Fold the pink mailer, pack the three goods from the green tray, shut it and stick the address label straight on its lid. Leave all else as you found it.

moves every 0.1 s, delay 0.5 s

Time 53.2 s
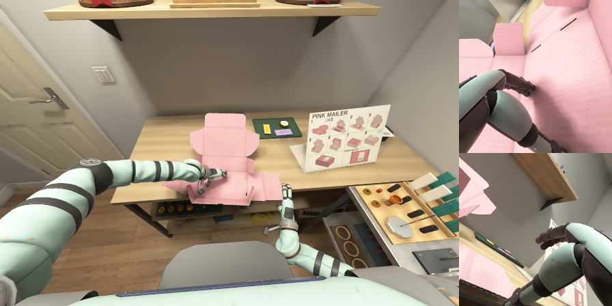C550 R555658320505557582520419555081t513489603i518589604m503590606e601615235 L483666343498600510415503448081t512512602i518411604m503410605e413582295 E496549

R500500502
hold
hold
hold
hold
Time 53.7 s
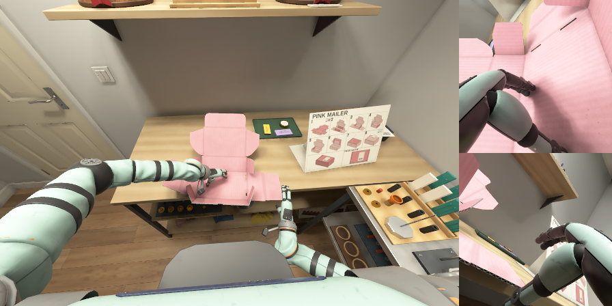C550 R555661320505556582520419554081t513489603i518589604m503590606e599616235 L483666342497600509415503447081t513512602i518411604m503410605e413582295 E496549

Lm500501502
R500503505
R501509509
R501509513
R500502516
R500493514
R500484507500500501500
R500480504500499504500
R502483504500499509500
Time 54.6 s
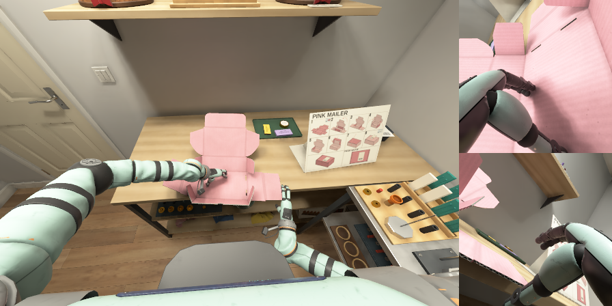C550 R556663322505556582520419554081t513489603i518589604m503590606e598617237 L483666343498600509415503448081t513512602i518411604m503410605e413582295 E496549

R503484505499497513500
R502481507496494514500e520486504
R499479510493493513500t500502501e523483508
R495478511490493511500
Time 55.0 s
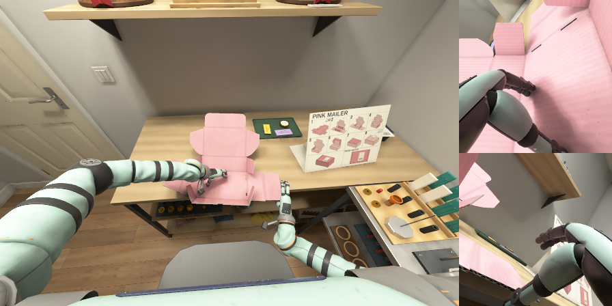C550 R556660326505556582521419554081t513489603i518589604m503590606e598617239 L483666342498600509415503448081t513512602i518411604m504410605e413582295 E496549

R492479512487493508500t501504502
R488480512486493506500t501505502
R485480513485494504500t501506502 Lm501501501
R481482513484495500500e505492527
